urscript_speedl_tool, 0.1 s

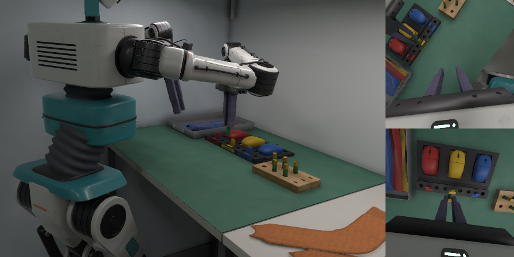R 141 370 1387, 0 100 -1, 51 0 -86, 13. L -39 298 1289, 25 97 -7, -25 -1 -97, 39. Base. Camera 474, 1 27 96, 100 -2 0

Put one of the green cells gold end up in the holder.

speedl(in_tool([0.023, -0.167, 0.000, 0.00, 0.00, 0.00]), a=5) # right
rq_move(234) # right
speedl(in_tool([0.000, 0.000, 0.000, 0.00, 0.00, 0.00]), a=5) # left
rq_move(177) # left
set_base([0.000, 0.000, 0.00])
